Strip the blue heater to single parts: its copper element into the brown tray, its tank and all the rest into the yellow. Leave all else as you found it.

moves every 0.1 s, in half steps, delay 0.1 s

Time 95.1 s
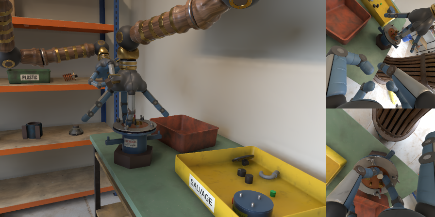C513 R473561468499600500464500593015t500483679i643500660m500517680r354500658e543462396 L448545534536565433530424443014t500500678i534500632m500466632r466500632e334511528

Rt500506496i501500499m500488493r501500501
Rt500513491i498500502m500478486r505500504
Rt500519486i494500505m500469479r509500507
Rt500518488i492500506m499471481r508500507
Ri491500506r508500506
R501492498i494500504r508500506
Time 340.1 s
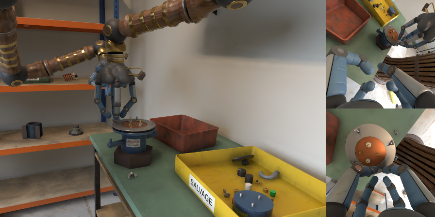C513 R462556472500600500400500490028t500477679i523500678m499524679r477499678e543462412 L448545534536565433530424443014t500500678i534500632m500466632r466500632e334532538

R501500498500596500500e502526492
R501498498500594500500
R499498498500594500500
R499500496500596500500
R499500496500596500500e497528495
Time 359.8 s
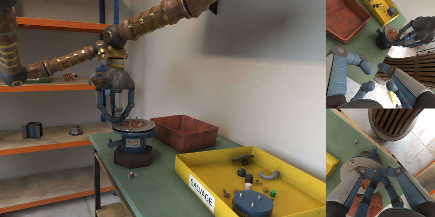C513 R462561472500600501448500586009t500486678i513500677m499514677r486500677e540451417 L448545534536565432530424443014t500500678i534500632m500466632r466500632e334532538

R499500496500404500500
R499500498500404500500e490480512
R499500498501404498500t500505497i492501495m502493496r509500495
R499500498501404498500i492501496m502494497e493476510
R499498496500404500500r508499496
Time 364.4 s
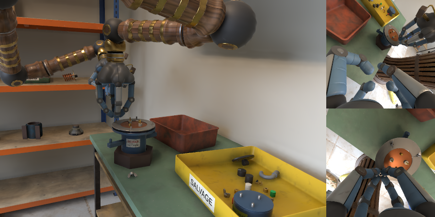C513 R462556472501600500534500406011t500485678i514500678m500516677r485500678e542484406 L448545534536565432530424443014t500500678i534500632m500466632r466500632e334532538

R507480492500502500500t500504498i493501496m501495498r507498496
R519466485499504502500
R544470469501512502500t500503498i494501497m501497498
R570482453501522502500t500502499i495502497r505498497
R584496445500536500500m502498499
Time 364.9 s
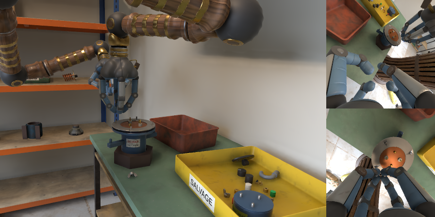C513 R469550468500600501527501404010t500485678i514500677m500515678r486500677e547481393 L448546535536564432529424443014t500500678i534500632m500466632r466500632e334532538

R589506443498546499500
R589514444498552499500t500504498i493502496m501496498r507498496
R587518444498556499500i492502496m501495497r508498496
R587520444500556500500t500505497i491501495m501493496r509498495
R589520444501554498500
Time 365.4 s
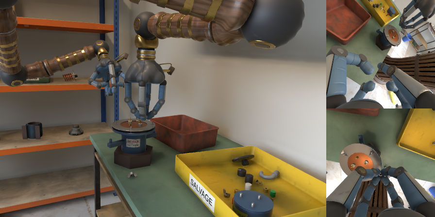C513 R493553453499600500481500402010t500486678i514500677m500515677r486500677e549485361 L448545534536565433530424443014t500500678i534500632m500466632r466500632e334532538

R589522444499554498500m502494497
R586524446498556499500r510498495
R586524446498556499500t500506497i490502494m501493496r511497494
R587524444499554498500m501492496e478508419
R587524444501554498500e475508422
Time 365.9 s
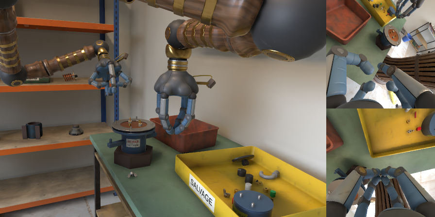C513 R518560438499600500434499425009t500486678i513500677m500515677r486500677e544489335 L448545534536565433530424443014t500500678i534500632m500466632r466500632e334532538

R587522444501556498500m501493496
R586522446498556499500t500505497i491502495r510498494
R588524446498554499500m502494497r509498495
R586524446501554498500i492502496
R586524446501556498500
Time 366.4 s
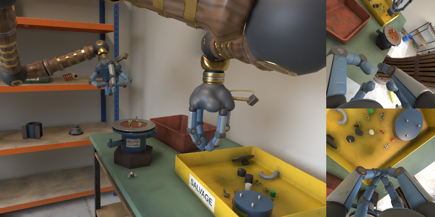C513 R542567424499600500405499468009t500486678i513500677m500514677r486500677e536493318 L448545534536565433530424443014t500500678i534500632m500466632r466500632e334532538

R586526446499556498500i491502495
R586528448499554498500
R584530447499552498500
R584534447501552498500
R581540450501542498500e489516495
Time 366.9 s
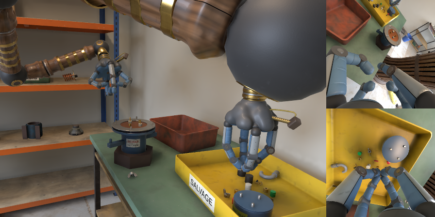C513 R566575409499600500402499520009t500486678i513500677m500515677r486500677e529499311 L448545534536565433530424443014t500500678i534500632m500466632r466500632e334532538

R573544455499532498500e496510501
R556542464499518498500
R536540477501508498500
R517538490
R505538497
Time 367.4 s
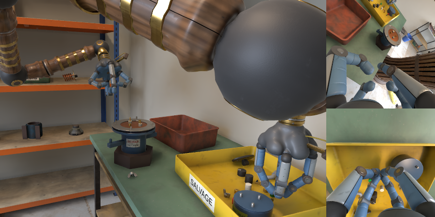C513 R582587399499600501409499541009t500486678i513500677m500515677r486500677e528503311 L448545534536565433530424443014t500500678i534500632m500466632r466500632e334532538

R498538499t500503499i493502496m501495498r508497496
R498536499t500502499i495502497m501497498r506497497
R498522499
Rm501498499r506497497
Rm501497498r507497496
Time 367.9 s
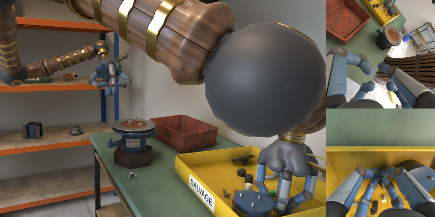C513 R582595399499600500408499540010t500485678i514500677m499515677r486499677e527506313 L448545534536565433530424443014t500500678i534500632m500466632r466500632e334532538

Rt499504498i493501496m501495498r509498495
R498498499t499505497i491501495m502494496r510498494
Rm502494497
R498500499
hold
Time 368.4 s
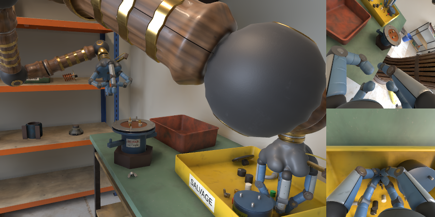C513 R582595399500600500408499540009t500486678i513500677m500514677r486499677e527506313 L448545534536565433530424443014t500500678i534500632m500466632r466500632e334532538

R498498499
hold
hold
hold
hold
R498500499t500502499i496501498m501497499r505499498
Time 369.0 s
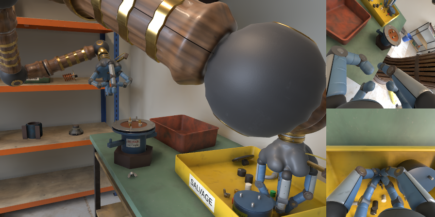C513 R582595399499600500408499540010t500486678i513500677m500514677r486499677e527506313 L448545534536565433530424443014t500500678i534500632m500466632r466500632e334532538

R498502499t500500499i499500500m500499500r501500500
Rt500499500i501500500m500501500r499500500
R499502498500498500500t500498500i502500500m500502500r498500500
Rt500498500i502500500m500503500
R498498499t500497500i503500500m501504500r497500500
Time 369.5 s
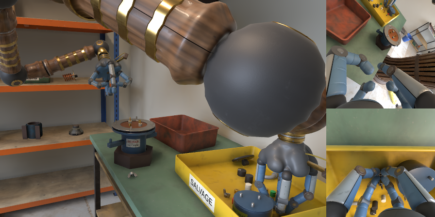C513 R582595399499600500408499539013t500484678i515500677m499516677r484500678e527506313 L448545534536565433530424443014t500500678i534500632m500466632r466500632e334532538

R498476499t500489501i511500501m501510501r490500500
R498452499500502500500t500484501i516500501m501515501r483500501
R499436498t500482500i520500501m500519501r480500501
R496430499t500482500i520500501m500521501r480500501
R496424501t500482501i520500501m500521501r481500501
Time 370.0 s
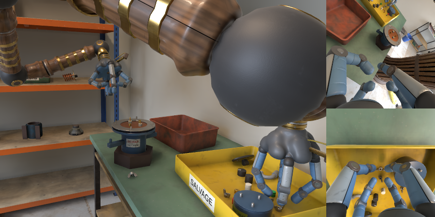C513 R582583399500600500408500540054t500463678i535500678m500536678r464500678e528501310 L448545534536565433530424443014t500500678i534500632m500466632r466500632e334532538

R490420505t500482501i520500501m500520501r481500501e518460497
R472418519500496500500t500482500i520500500m500519500r481500500
R450420536500494500500t500482500i519500500m500519500r481500500
R430436547499492502500t500482500i519500500m500519500r481500500
R420450554499488502500t500482500i519500500m500519500r481500500
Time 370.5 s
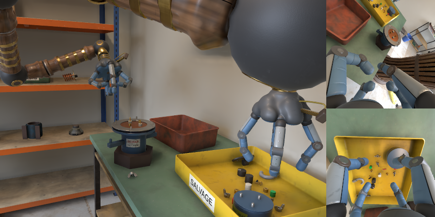C513 R572562406500600501407500537111t500434679i564500679m500565679r436500679e531493310 L448545534536565433530424443014t500500678i534500632m500466632r466500632e334532538

R416464559499488502500t500483500i519500500m500519500r481500500
R414474560499488502500t500483500i519500500m500519500r481500500e524496540
R409482561499488502500t500483500i519500500m500519500r481500500e525498545
R409484561499488502500t500485500i515500500m500515500r484500500
R409488561499488502500r490500499
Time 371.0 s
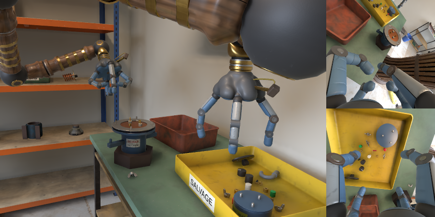C513 R549555423500600500403500526167t500407679i593500679m500593679r408500680e537493320 L448545534536565433530424443014t500500678i534500632m500466632r466500632e334532538

R409492561499488502500
R409494561501490502500
R412494560502490501500
R412492560500488500500e525496580
R409492561499488502500e535462587
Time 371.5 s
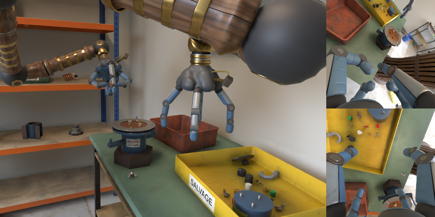C513 R525553440501600500401501516175t500403679i596500679m500597679r403500679e543495338 L448545534536565433530424443014t500500678i534500632m500466632r466500632e334532538

R412492560499488502500e530466590
R412492560502488501500e516492594
R410494559502488501500
R410494559501488502500
R412492560501490502500
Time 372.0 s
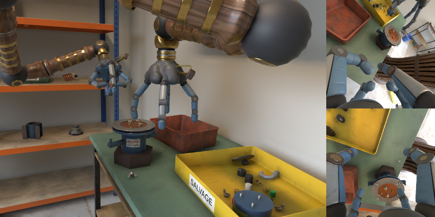C513 R500552457500600499400500505175t500403679i596500679m500597679r403500679e548491366 L448545534536565433530424443014t500500678i534500632m500466632r466500632e334532538

R414492559502492501500
R420494554500492500500
R428494546
R447496533e489496561
R468498518e498480537
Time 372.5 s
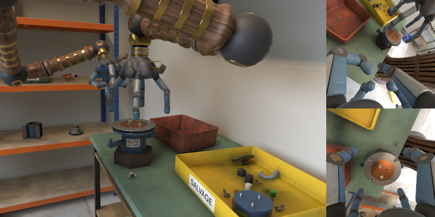C513 R480550472501600499400501500175t500403679i596500679m500597679r403500679e544492391 L448546535536565432530424443014t500500678i534500632m500466632r466500632e334532538

R486498506e504478516
hold
hold
hold
R499516496502504501500
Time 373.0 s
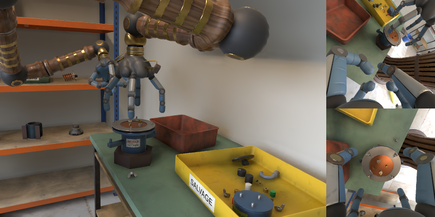C513 R479550473500600499400500500175t500403679i596500679m500597679r403500679e544490393 L448545534536565433530424443014t500500678i534500632m500466632r466500632e334532538

R498536493502508501500
R498550493502508501500
R498554493502506501500
R498546493
R499530498500502500500
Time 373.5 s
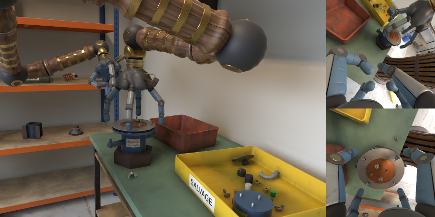C513 R478562472499600500400499505175t500403679i596500679m500597679r403500679e542497390 L448545534536565433530424443014t500500678i534500632m500466632r466500632e334532538

R501514498
hold
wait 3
Rt500504499i498500499m500499499r504500500
Rt500509499i493500499m500493499r509500500
Rt500512500i489500500m500489500r513500501
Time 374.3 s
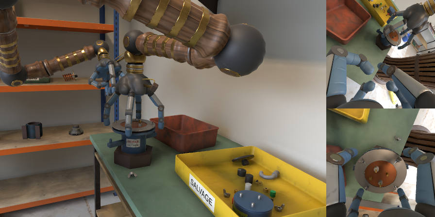C513 R478564472500600500400500506171t500405679i595500679m500596679r405500679e542498390 L448545534536565432530424443014t500500678i534500632m500466632r466500632e334532538

Rt500509500i488500500m500488500r513500500
Rt500506500i494500500m500494500r505500500
Rt500494500i499500500m500499500r501500500
Rt500497501i493500501m500494501r507500501
Rt500502501i487500501m500487501r514500501
Rt500508501i482500501m500483501r518500501
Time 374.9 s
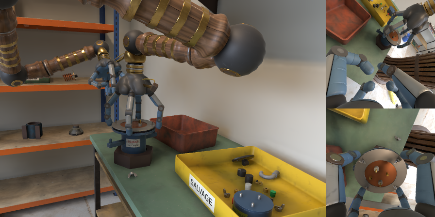C513 R478564472500600500400500506156t500411679i586499679m500586679r414500679e542498390 L448545534536565432530424443014t500500678i534500632m500466632r466500632e334532538

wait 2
Ri483502500
R499496498r517502500
R499484498
R501472496
R501464496
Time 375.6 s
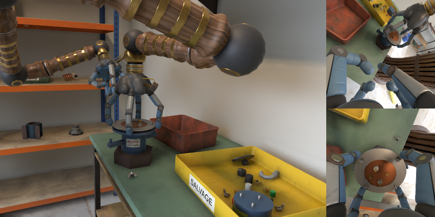C513 R478563472500600500400500506152t500413680i585499679m500584679r415499679e543497390 L448545534536565432530424443014t500500678i534500632m500466632r466500632e334532538

R499460496
R501454496
R506450493
R528452483501504498500e516468480
R551456473500506500500
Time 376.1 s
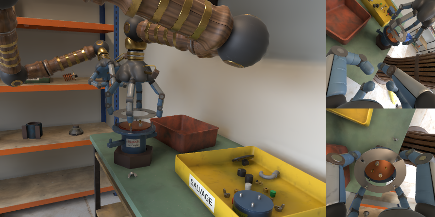C513 R480551471500600500400500506152t500413680i585499679m500584679r415499679e545491389 L448545534536565432530424443014t500500678i534500632m500466632r466500632e334532538

R576472461500508500500
R591492453500512500500
R595508451500514500500
R594516454500514500500
R592522456500514500500e499498416
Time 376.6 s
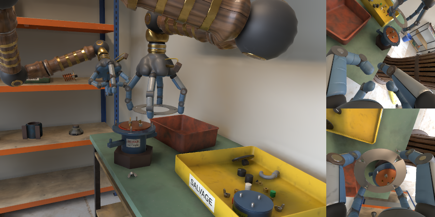C513 R502548460500600501401500517152t500413680i585499679m500584679r415499679e548489364 L448545534536565433530424443014t500500678i534500632m500466632r466500632e334532538

R592526456498514499500e498498420
R592530454499512498500e493504425
R590536455501512498500e488508432
R585544458501514498500e486512440
R583552459501514498500e485516450
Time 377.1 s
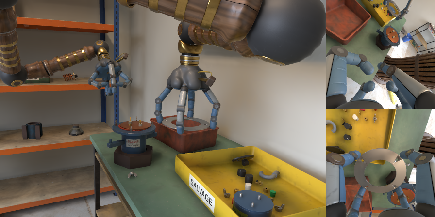C513 R527557449499600500404499529152t500413680i585499679m500584679r415499679e545491344 L448545534536565433530424443014t500500678i534500632m500466632r466500632e334532538

R575560463501514498500e483522458
R568570467501514498500e482526468
R551582473501512498500e483532480
R537590479501510498500
R520586489
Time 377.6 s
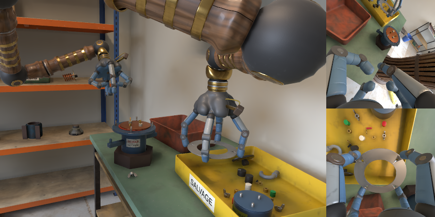C513 R546578440499600501408499540152t500413680i585499679m500584679r415499679e540499336 L448545534536565433530424443014t500500678i534500632m500466632r466500632e334532538

R507576496501502498500
R498558499
R498538501
R496518501
hold
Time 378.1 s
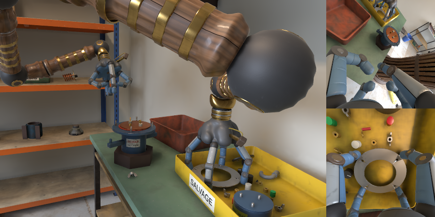C513 R548595439500600500409499542152t500413680i585499679m500584679r415499679e537506337 L448545534536565433530424443014t500500678i534500632m500466632r466500632e334532538

hold
hold
R501500498t500503500i492501500m500493500r508501500
Rt500501500i500500501m500500501r500500501
Rt500499500i501500500m500501500r499500500
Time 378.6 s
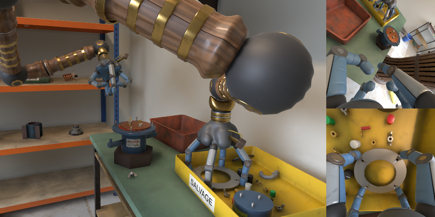C513 R548595439500600500409500542153t500413680i586499679m500584679r414499679e537506337 L448545534536565433530424443014t500500678i534500632m500466632r466500632e334532538

Rt500498500i502500500m500501500r499500500
R498498499501498498500t500497500i502500500m500501500r498500500
R499496498t500496500i503500500m500503500r497500500
R499480498500500500500t500495500i506500500m500507500r494500500
R499458498t500497500i505501500r495501500
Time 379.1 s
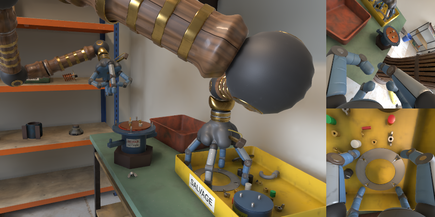C513 R548593439500600500409500541160t500408680i589499679m500588680r411499679e538505336 L448545534536565433530424443014t500500678i534500632m500466632r466500632e334532538

R498438499500502500500
R499430498e515466500
R499438498t500500499m500501499e515466500
R499454498
R498476499
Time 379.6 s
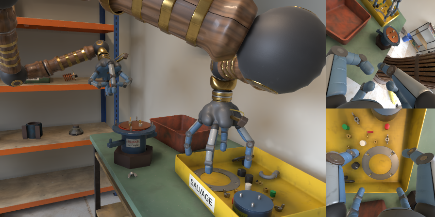C513 R548578439500600500409500542166t500407679i592500679m500592679r407500679e541498335 L448545534536565433530424443014t500500678i534500632m500466632r466500632e334532538

hold
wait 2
R499498498i501500500
Rt500498501i509500499m500503501r491500499
Rt500492501i521500496m500508501r477500495
Rt500487501i539500488m500513501r462500488
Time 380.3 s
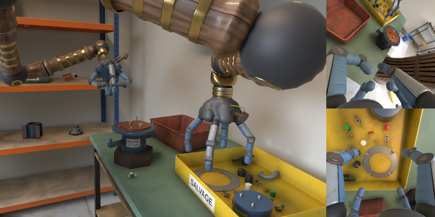C513 R548577439500600500409500542169t500406679i597500679m500594679r403500679e541497335 L448545534536565433530424443014t500500678i534500632m500466632r466500632e334532538

Rt500490500i538500485m500513499r462500485
Rt500491499i529500485m500509499r472500485
hold
Ri509500493r491500492
Ri506500495r494500496
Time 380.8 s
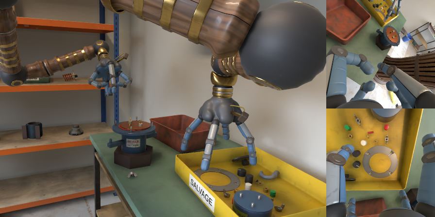C513 R548577439500600500409500542196t500390679i641500662m500609679r359500661e541497335 L448545534536565433530424443014t500500678i534500632m500466632r466500632e334532538

R498498499t500503500m500496500r496500497
R489494503500498500500t500508500m500491500
R479488508500496500500t500512500m500487500
R469480514500492500500t500511500m500488500
R460476517500486500500t500508500m500488500
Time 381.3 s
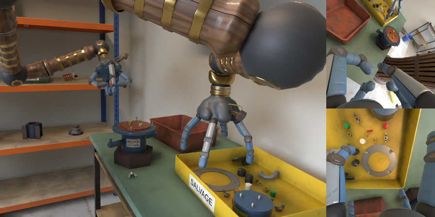C513 R545575441500600500408500540179t500400679i646500658m500598679r355500658e542497337 L448545534536565433530424443014t500500678i534500632m500466632r466500632e334532538

R452474522500480500500t500506500m500488500
R449470525500474500500t500505500m500488500
R444466528500470500500t500506500m500488500
R442466527500466500500t500507500m500488500
R440466526500464500500t500508500m500488500e516476544
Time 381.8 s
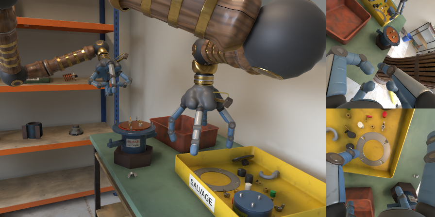C513 R531567448501600500402501518151t500411679i646500658m500581679r354500658e545493345 L448545534536565433530424443014t500500678i534500632m500466632r466500632e334532538

R440466526500464500500t500509500m500488500e516474546
R442466527499464502500t500509500m500488500
R442468527499464502500t500509500m500488500
R442466527499464502500t500508500m500488500
R440466526500464500500t500508500m500488500
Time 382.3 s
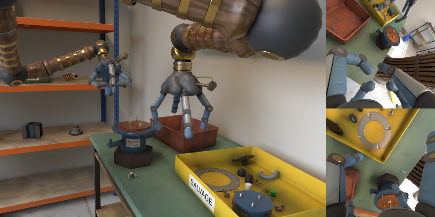C513 R515558456501600500402501483120t500424679i646500658m500563679r354500658e549487359 L448545534536565432530424443014t500500678i534500632m500466632r466500632e334532538

R440468528502464501500t500510500m500488500
R440468528501464502500t500512500m500488500
R442468527499464502500t500512500m500488496
R440472526500464500500t500512500m500488491
R438474528500464500500t500513500m500489488e500476566
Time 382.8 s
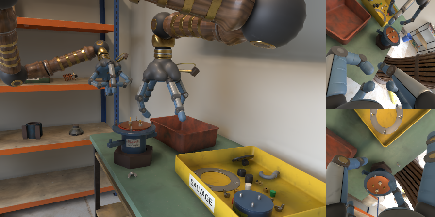C513 R499549464501600500413500450085t500441679i646500658m500545677r354500658e550482375 L448545534536565432530424443014t500500678i534500632m500466632r466500632e334532538

R438474528500464500500t500513499m500488488
R438478528499464502500t500513493m500489492
R440484528501466502500t500512488m500489496
R445494524502474501500t500511487
R453504520500482500500t500511490m500494499
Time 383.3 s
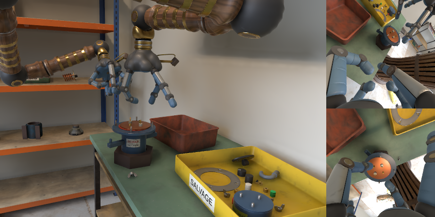C513 R482544473500600500435500424047t500461670i646500658m500528663r354500658e547478394 L448545534536565432530424443014t500500678i534500632m500466632r466500632e334532538

R462512516499488502500t500510495m500496500
R472516511501492502500t500507498
R482520505502494501500t500505499
R489520501t500504500
R496512499t500504500
